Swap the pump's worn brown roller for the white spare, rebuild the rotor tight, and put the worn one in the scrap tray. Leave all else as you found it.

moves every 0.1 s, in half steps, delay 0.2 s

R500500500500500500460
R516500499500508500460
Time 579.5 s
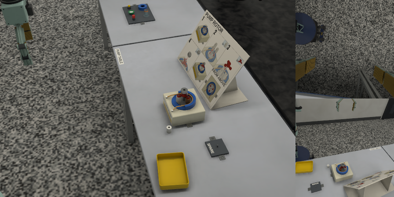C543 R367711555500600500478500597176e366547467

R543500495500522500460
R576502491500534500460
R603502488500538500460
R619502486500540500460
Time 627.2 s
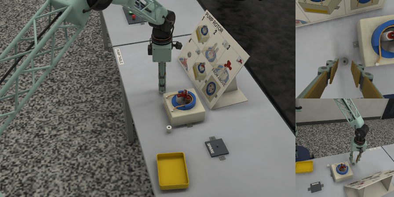C543 R507761565501600501490501401044e451604486

R549422433498548501500
R562456417498548501500
R570484404498546504500
R568508405498544504500
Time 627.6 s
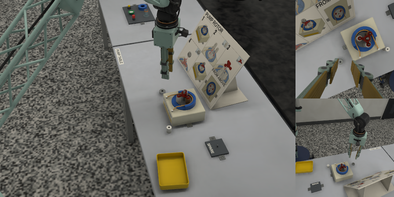C543 R514742556501600501463501407044e452593478

R558526422498542501500
R539536447497534499500
R519542475497522499500
R506542491497510499500
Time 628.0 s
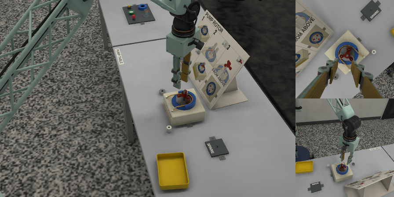C543 R528743536500600502432501426044e463590466

R500534500
R498524501
hold
R500502500499500498500
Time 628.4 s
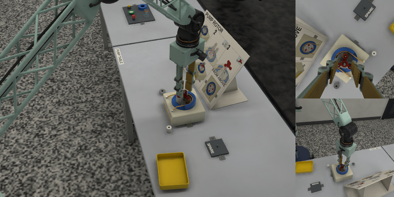C543 R529751534499600500427500431044e465594467

R500500500
hold
R500500500500500500460
R500500500500500500460
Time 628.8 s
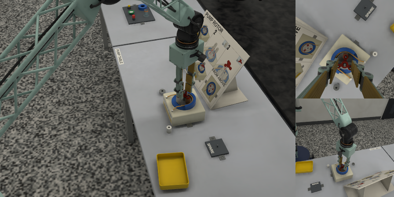C543 R529752534500600500427500431044e464595468

R500500500500500500460
R499500498500500500466
R500500500
hold
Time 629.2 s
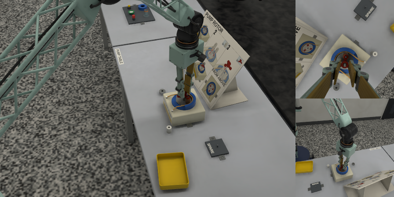C543 R529752534500600500427500431023e464594468

R500492500
R500476500
R500460500
R500456500
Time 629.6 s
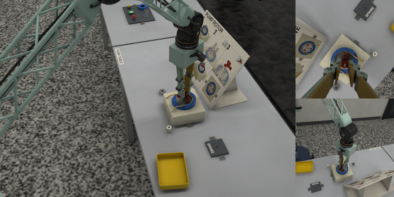C543 R529752534500600500427500431023e464594468

R495460506
R484462518
R464466539
R442476564
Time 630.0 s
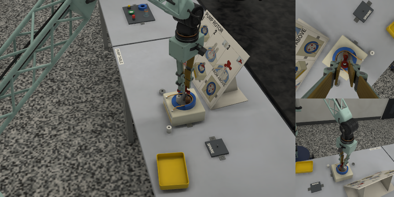C543 R529742535500600500427500431023e461588466

R424490584
R415498592
R412500594
R412500594
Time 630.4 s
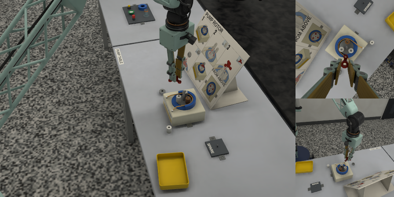C543 R516738549500600499427500432023e452589475

R416510589
R426532582
R437564567
R453592552
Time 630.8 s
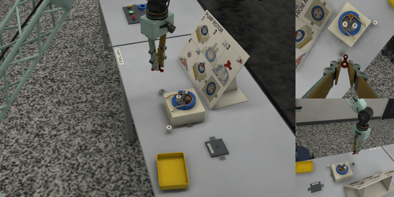C543 R500738566501600499427499432023e443592484

R469610536
R482618520
R491608508
R499584503
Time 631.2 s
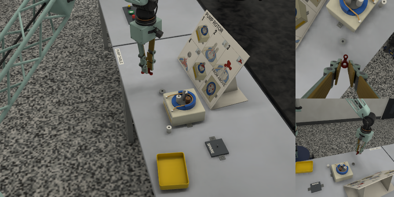C543 R489759578500600498427498431023e440610496

R503558498
R503540498
R502524499
R502510499
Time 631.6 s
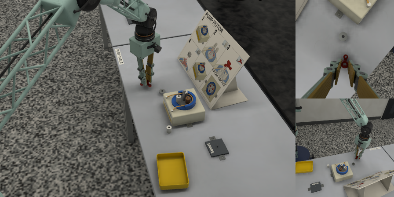C543 R488774579500600499427499431023e442617499

hold
hold
R499502498500500500521
hold
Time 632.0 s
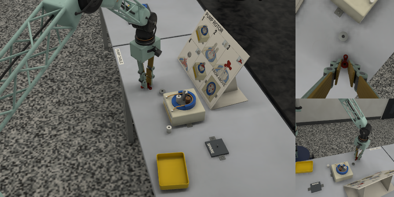C543 R488777579500600500427500431023e442619499

hold
hold
hold
hold
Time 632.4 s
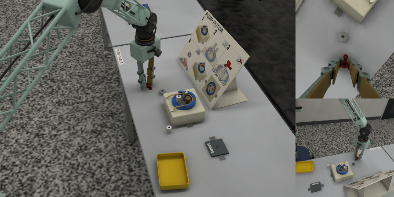C543 R488777579500600500427500431040e442619499

R500498500
R500474500
R500444500
R505408497
R509390492
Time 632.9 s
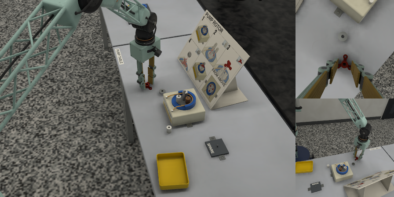C543 R488776579500600500427500431044e442617499

R521384481
R531388467
R547410448
R560436435
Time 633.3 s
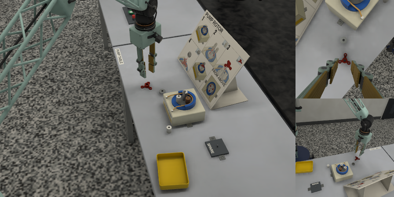C543 R491752576501600501427501431044e440599490

R575466422
R584488411
R587498407
R587502407
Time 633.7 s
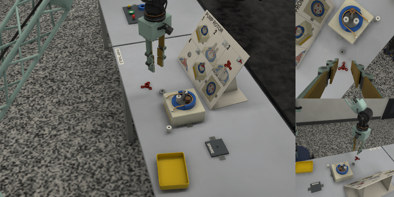C543 R502740564500600501427501431044e445591482

R586502410
R585504408
R576514416
R563526433
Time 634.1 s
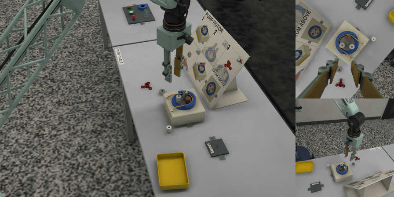C543 R520740545499600501427500431044e456589471

R539544458
R518554480
R504554495
R500548500
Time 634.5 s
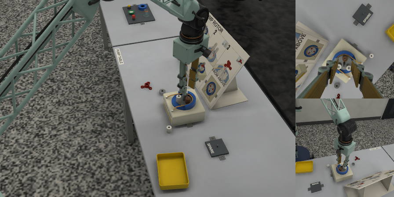C543 R533745530499600501427500431044e465591464

R498538501
R498528501
R500518500
hold
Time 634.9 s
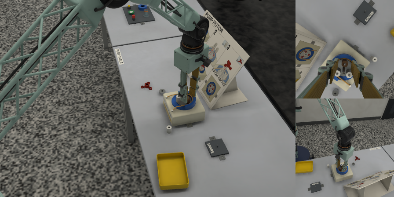C543 R533755530499600500427499431044e468596466

hold
hold
R500500500500500500460
R500500500500500500460
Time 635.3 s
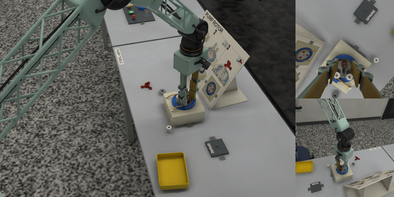C543 R534757530500600500427500431044e468598467

R500500500500500500460
hold
R500500500500500500468
hold
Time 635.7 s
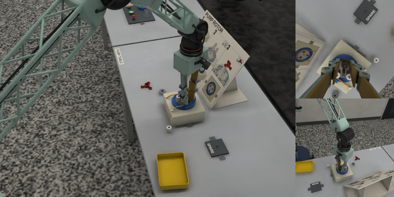C543 R534757530500600500427500431025e468597467

R500498500
R500484500
R500466500
R500454500
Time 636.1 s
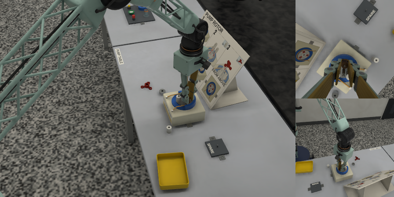C543 R534757530500600500427500431021e468597466

R500456500
R500456500
R499454498
R498458489
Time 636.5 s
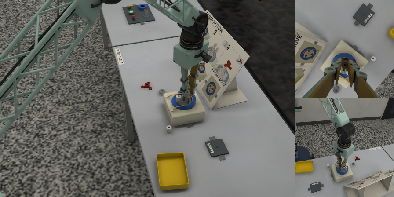C543 R534748530500600500427500431020e466592464

R494464477
R487472449
R478480418
R472488395
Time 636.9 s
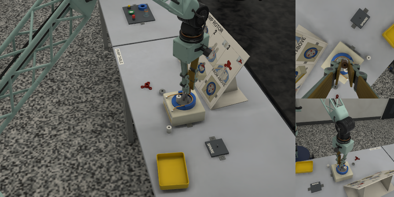C543 R533740526500600500427500431021e464586461

R470494385
R469498381
R469500383
R469500383
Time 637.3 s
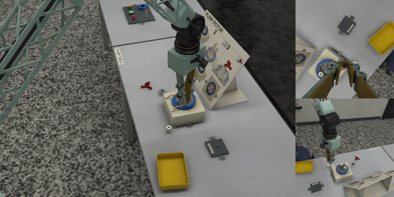C543 R526738501501600502427502431020e461570446

R469500383
R470500382
R470504382
R470518389
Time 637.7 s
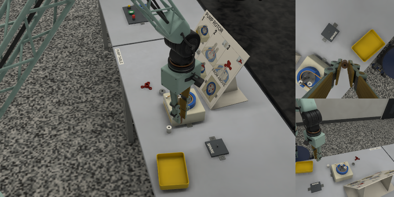C543 R520738480501600502427502431021e459562437

R473536400
R481560423
R487578446
R494576473
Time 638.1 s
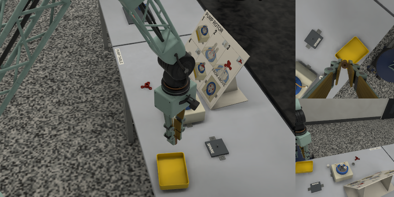C543 R514743458500600502427501431021e460557425

R497560488
R498532497
hold
hold
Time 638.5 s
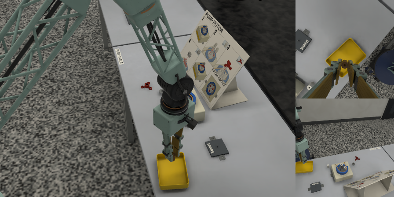C543 R512757452499600500427499431020e469565427

hold
R502530492
R503558486
R505572489
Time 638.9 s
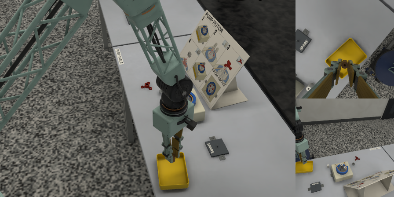C543 R512759452500600500427500431021e471567428

R501562494
R500546500
R500534500
R500514500
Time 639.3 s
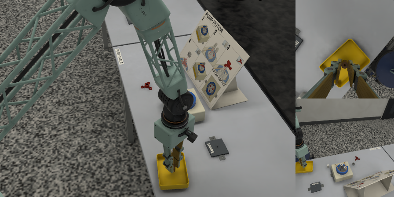C543 R513772450499600500427499432021e477575430

hold
hold
R499502498500500500523
hold
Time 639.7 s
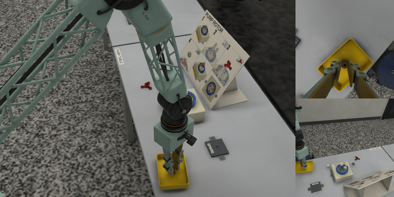C543 R513774450500600500427500431021e479578431

hold
hold
hold
hold
R501496502
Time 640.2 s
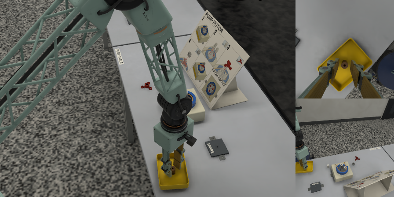C543 R513775450500600500427500431044e479578431

R501476502
R498450501500502500500
R498420504500514500500
R501404512500526500500
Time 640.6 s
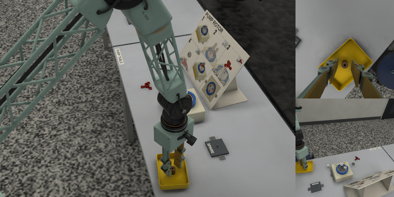C543 R513773450500600500427500431044e478577431

R500398529498534501500
R499404549499540503500
R499426573499544503500
R500450592499548503500
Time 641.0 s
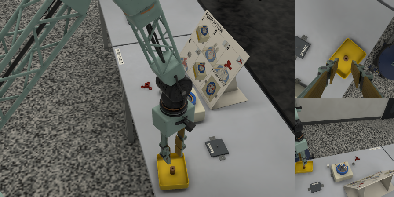C543 R513754453501600500417501444044e467563427

R497476609498550501500
R498494618500550500500
R496506619501548502500
R500516616503550501500
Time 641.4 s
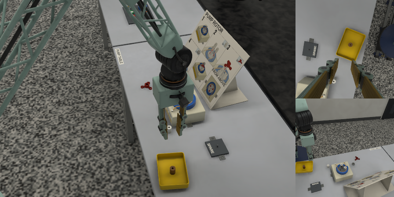C543 R512742474500600499402500479044e458561437

R499534605504550499500
R498556589503548498500
R498580562503544498500
R499590542504542499500
